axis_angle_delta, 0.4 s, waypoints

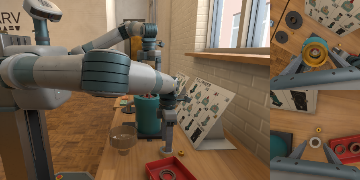R 636 -196 53, 0 0 -100, 1 -100 0, 74. L 571 8 278, -1 0 -100, 65 -76 0, 111. Base. Camera 508 -823 449, -1 97 -24, 100 0 -2

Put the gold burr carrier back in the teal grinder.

right position: 0.0 0.0 0.0
left position: 0.0 0.0 -0.5; gripper: 10.2
base: 0.0 0.0 0.0
